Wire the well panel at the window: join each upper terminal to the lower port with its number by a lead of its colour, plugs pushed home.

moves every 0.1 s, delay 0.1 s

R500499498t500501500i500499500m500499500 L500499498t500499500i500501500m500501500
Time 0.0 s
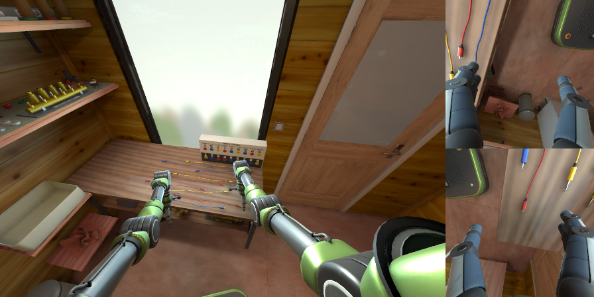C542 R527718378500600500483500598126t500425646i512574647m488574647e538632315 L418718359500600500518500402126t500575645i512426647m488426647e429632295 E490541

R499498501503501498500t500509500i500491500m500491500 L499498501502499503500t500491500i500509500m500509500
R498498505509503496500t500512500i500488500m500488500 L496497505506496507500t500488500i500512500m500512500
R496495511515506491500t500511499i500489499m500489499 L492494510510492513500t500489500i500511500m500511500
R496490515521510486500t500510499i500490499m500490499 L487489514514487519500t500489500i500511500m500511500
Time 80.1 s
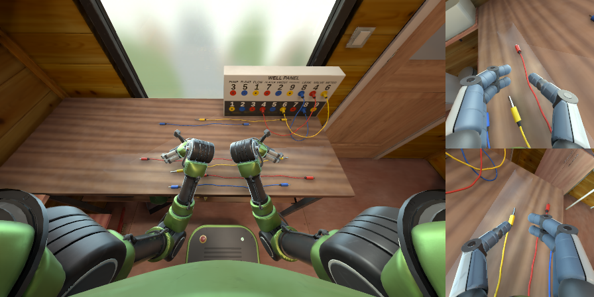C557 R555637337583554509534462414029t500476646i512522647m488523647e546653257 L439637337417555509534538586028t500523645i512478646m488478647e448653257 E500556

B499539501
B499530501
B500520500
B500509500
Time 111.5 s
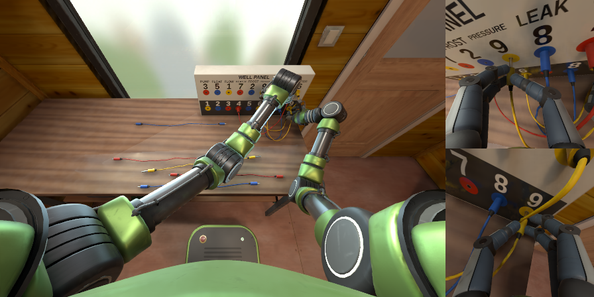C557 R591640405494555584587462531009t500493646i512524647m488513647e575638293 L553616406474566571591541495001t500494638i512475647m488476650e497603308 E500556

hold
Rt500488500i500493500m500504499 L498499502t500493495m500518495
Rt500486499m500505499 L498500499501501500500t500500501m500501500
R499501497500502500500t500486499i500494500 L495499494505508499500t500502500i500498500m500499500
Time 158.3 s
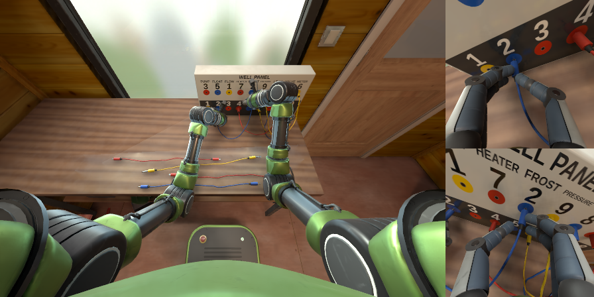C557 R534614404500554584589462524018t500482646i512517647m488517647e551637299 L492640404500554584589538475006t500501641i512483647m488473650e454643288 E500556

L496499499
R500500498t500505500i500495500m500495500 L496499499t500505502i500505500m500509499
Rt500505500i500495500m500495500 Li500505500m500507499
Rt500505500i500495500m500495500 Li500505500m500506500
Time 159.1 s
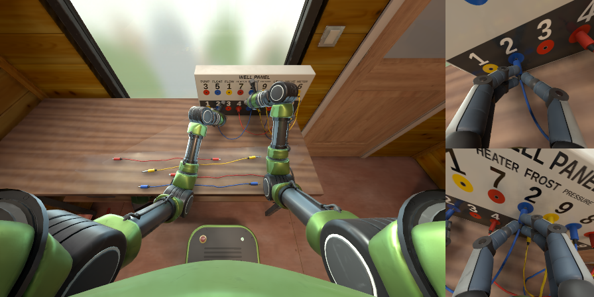C557 R534614404500554584589462524000t500491646i512509648m488508648e551637299 L491640404500554584589538475002t500511646i512492647m488493647e454643288 E500556

R498497504t500522488i500482491m500481491 L505498503t500482492i500512494m500512494
R498497511t500523487i500481491m500480490 L504498511t500483492i500513494
R499497519t500521487m500478489 L503499518t500482491i500514494m500515493
R499498519 L501498519500501500500t500482490i500510494m500518491
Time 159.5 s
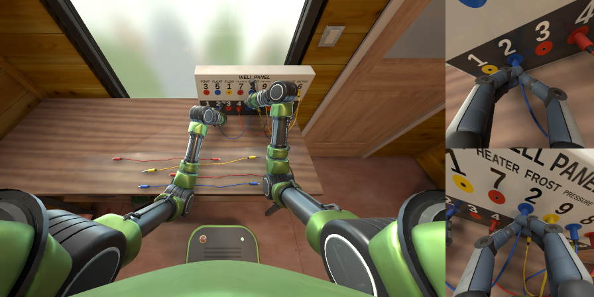C557 R534614405501555584589462524000t500495644i512500644m488508648e551636300 L492640405500555584589538475000t500506644i512498644m488492647e454643289 E500556

Rt500520488 Lt500482489i500511494
Lt500482490m500519491
R498499511
R498499507 L500499506
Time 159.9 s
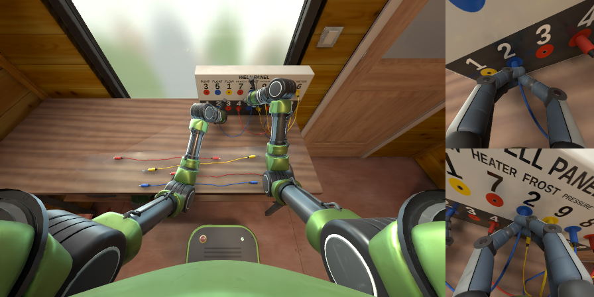C556 R534614409501556583590462524000t500495644i512500644m488508647e550635304 L492640409500556583589538475000t500505643i512500643m488492646e455641294 E500556

R498499502 L500499501
R498499499 L500499498
R499499497 L500499496
hold
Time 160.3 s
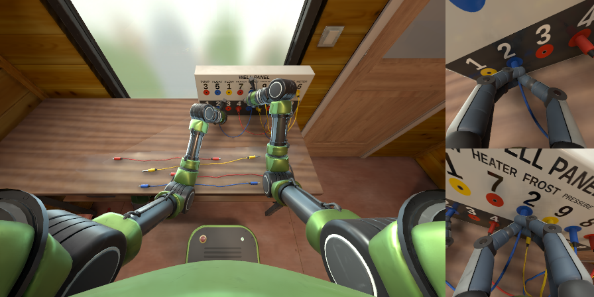C557 R534614407501555583590462524000t500495644i512500644m488508647e550636302 L492640407500555583589538475000t500505643i512500643m488492647e455642291 E500556

hold
hold
hold
Lt500488494i500506497m500515493
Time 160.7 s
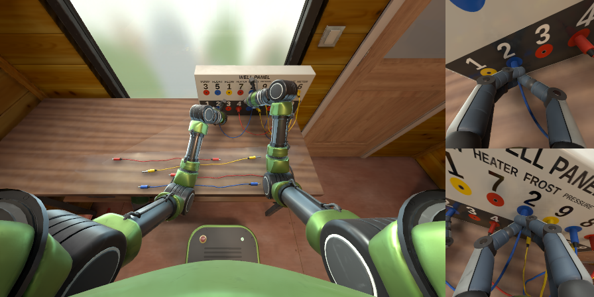C557 R534614405501555584589462524000t500496644i512500644m488508648e550636300 L492640406500555584589538475000t500505643i512500643m488491647e455642289 E500556

Rt500520489i500489494m500479490 Lt500491496i500503499m500512495
R499498498t500511493i500497497m500487493 Lt500497498i500498500m500506496
Rt500494499i500511501m500502497 Lt500509501i500487502m500495499
Rt500483502i500520503m500512499 Lt500517502i500480502m500488499
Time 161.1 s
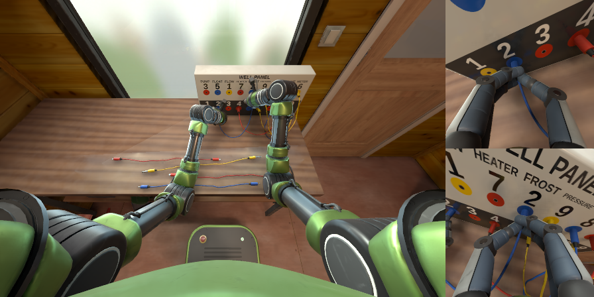C557 R534614405501555584589462524000t500495643i512501644m488509647e550636300 L492640406500555584589538475000t500506643i512498644m488491647e455642289 E500556

Rt500481503i500520503m500514500 Lt500518502m500487500
Rt500485502m500513500 L500499498t500511502i500487502
Rt500494500m500505500 Li500495501
Rt500499500i500502500 Lt500501500m500499500
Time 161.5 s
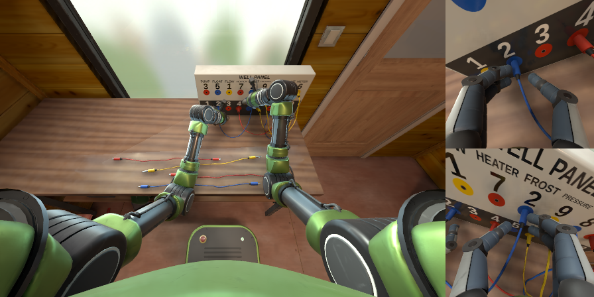C557 R534614405500554584589462524028t500477646i512521647m488522646e551636300 L492640405501555584589538475028t500523646i512478647m488478646e455642289 E500556

hold
R499499497 L500499497
R499498495 L499497493
R500495494 L498491485
R500491494499500500500 L497482476
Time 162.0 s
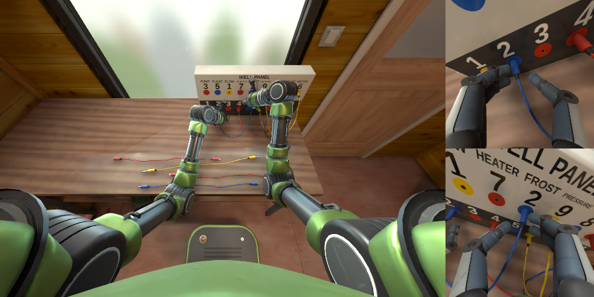C557 R533614405500554584589462524028t500477646i512522647m488523646e550636299 L492640405501555584589538475029t500524645i512478647m488478646e455642289 E500556

R498486491497501499500 L496470463501499500500
R494483485496503499500 L495460451501497500500
R486484473496507499500 L494454441501495500500
R480488460497511499500 L492452436501491500500
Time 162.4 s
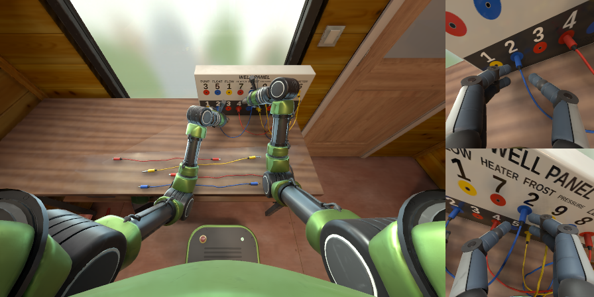C557 R533611402501556583589462524028t500477646i512522647m488523646e550635301 L491632395500554584589538476029t500524645i512478647m488478646e454645284 E500556

R476498446496516500500 L489457435501487499500
R477508434496521500500 L485466436500482498500
R484519428495525501500 L480481443499478497500
R492528425495528501500 L475494450497475497500
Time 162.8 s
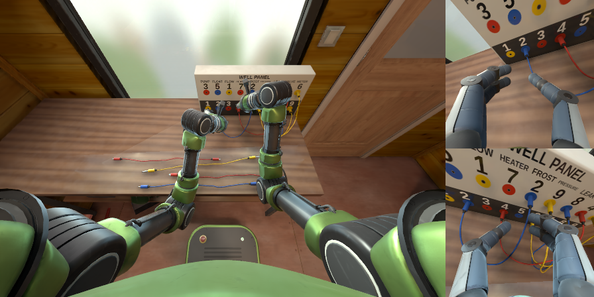C557 R527609388514560579592462512028t500477646i512522647m488523646e543639295 L488619375490553584592538487029t500524645i512478647m488478646e455647278 E500556

R503534427495529502500 L472506457496473498500
R512537429495530501500 L469515460494472498500
R520538431495531500500 L467521462494470499500
R526538433494532499500 L464524463494469499500
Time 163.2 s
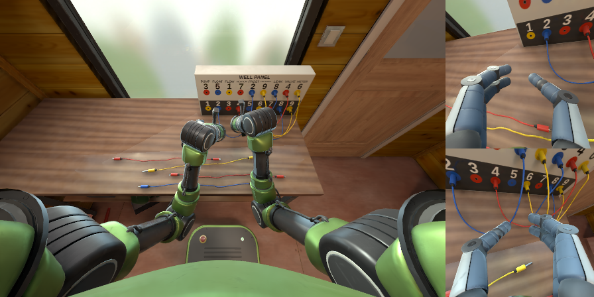C557 R526619364536564568592464485028t500477646i512522647m488522646e540648277 L479619360469557576593535511029t500524645i512478647m488478646e455650270 E500556

R532537436495533498500 L462527462494467500500
R536536438496534497500 L461529461494465501500
R539533442498534495500 L460530460495464502500
R541530447499535494500 L461529460496463503500
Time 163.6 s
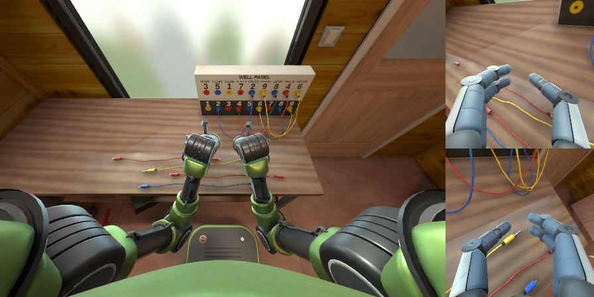C557 R536631343558566547581461456028t500477646i512522647m488522646e544653259 L466628348446562557584536541029t500524645i512478647m488478646e452652262 E500556

R541525453501535493500 L462528459498463504500
R540522458503535492500 L464527459500463505500
R537518464506533492500 L466526458503464506500
R534516470508531492500 L469526459505466507500
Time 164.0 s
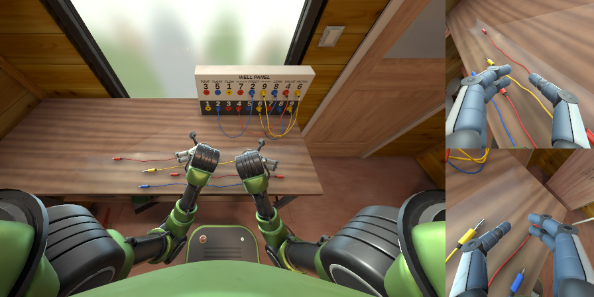C557 R549640327576562521555457429028t500477646i512522647m488522646e551654246 L453637335426561528560541569029t500524645i512478647m488478646e448654255 E500556

R526516481509525494500 L477525465506473506500
R517517490507518496500 L484524473505482504500
R509513496505511498500 L492517484504490503500
L496510492
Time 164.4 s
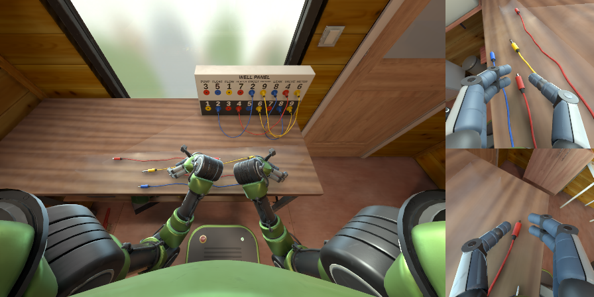C557 R559646319583555502528461413028t500477646i512522647m488522646e555654240 L445645323417555506532539586029t500524645i512478647m488478646e442654247 E500556

hold
hold
hold
hold
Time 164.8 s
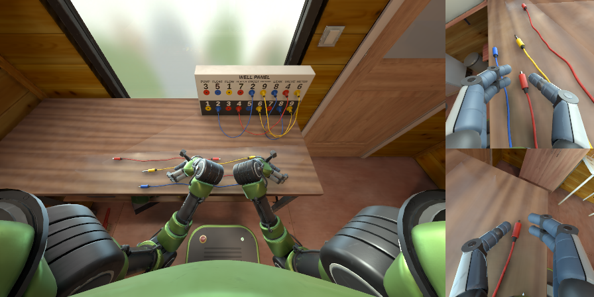C557 R560648318584554499524462410028t500477646i512522647m488522646e556654239 L444648321416554503528538588029t500524645i512478647m488478646e441654244 E500556

hold
R499505500t500501500i500499500 L501505500t500499500i500501500
R498511500500501500500t500508497i500493498m500494498 L502511502500499499500t500492498i500507498m500506499
R498515500t500503500i500496500m500497500 L502515502t500497500i500504500m500503500
R499515500t500506498i500495498m500495499 L501515501t500493498i500506499m500505499
R499511500t500514495i500489496m500489497 L500511499t500484494i500513496m500513496
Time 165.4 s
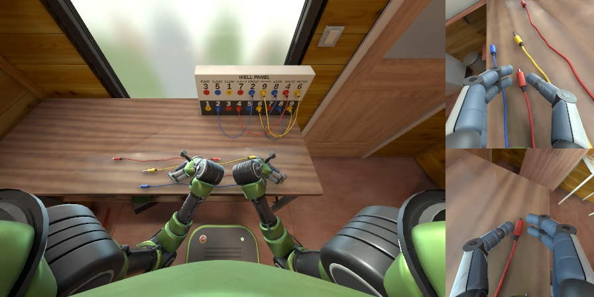C557 R560650319584554499523462410020t500481644i512518646m488519646e556654238 L444650322416554503527538588020t500519644i512482646m488481646e440654244 E500556

R500506499t500501500i500499500m500499500 L500506499t500498500i500502500m500502500
Rt500505499i500496499m500496499 Lt500506503i500495502m500497502
Rt500491504i500506503m500505502 Lt500510504m500495502
Rt500489504m500504502 Lt500511504
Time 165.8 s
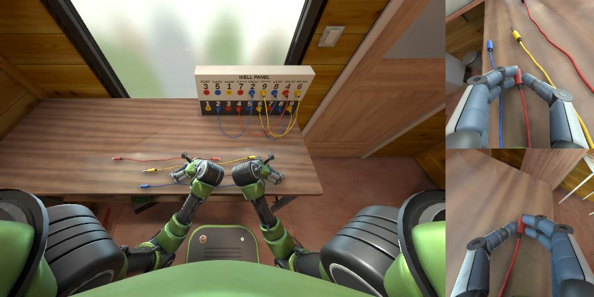C557 R559653319584554498523462410008t500488642i512513645m488515645e557654238 L444653322416554503527538589009t500512643i512486646m488484646e440654243 E500556

Rt500488505 Lt500512504m500499500
Rt500487504 Lt500503502i500493500m500510500
Rt500487504 Lt500490499m500516496
R501502501499500500500t500486504 L500502501499500500500t500484497
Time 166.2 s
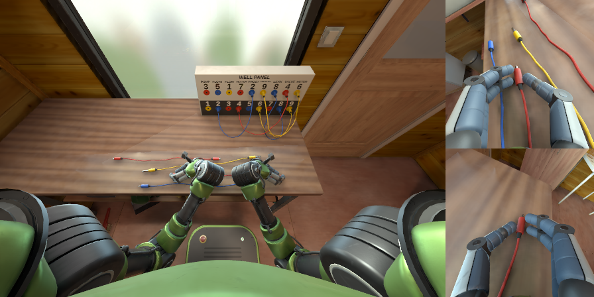C557 R559653319584554499523463410015t500486644i512517647m488518647e557654238 L444653322416554503527537589014t500513644i512480647m488484647e440654244 E500556

Rt500485504 Lm500517493
Rt500484504 Lm500521491
Rt500483504 Lm500523490
Rt500483504
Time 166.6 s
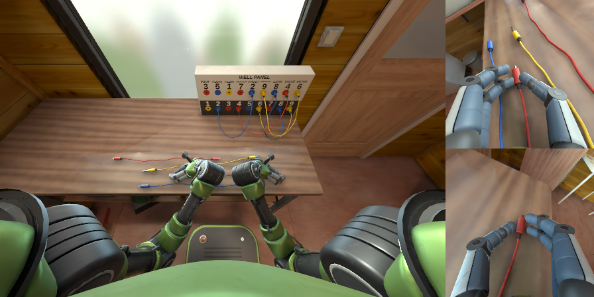C557 R559652319584554498523462410016t500484645i512518647m488519647e557654238 L445653322416554502527538588010t500507645i512475647m488486647e440654244 E500556

R500503501t500483504 Lt500490496
Rt500482504
hold
Rt500481504
hold
Rt500481503
Rt500480503
hold
Rt500501501i500507500m500484497
Rt500520496m500484496
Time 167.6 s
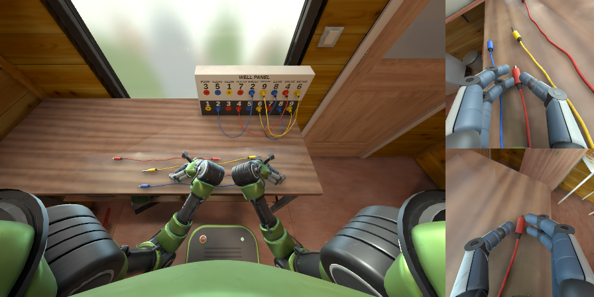C557 R559652319584554498522462410019t500482645i512518647m488519647e556654238 L445653322416554502527538588010t500508645i512475647m488486647e440654244 E500556

Rt500519496
Rm500488496
Rt500512496m500481492
Rt500512496m500479491
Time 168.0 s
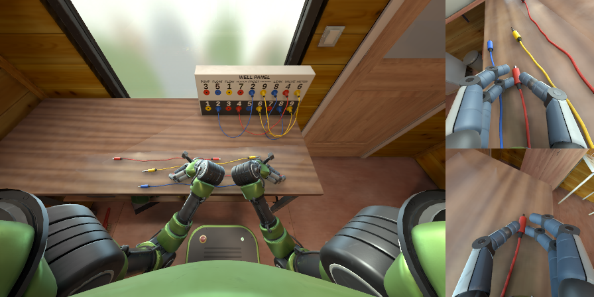C557 R559653319584554498523462410010t500492645i512524647m488514647e556654238 L445653322416554502527538588010t500507645i512475647m488486647e440654244 E500556

Rt500513496
hold
hold
hold
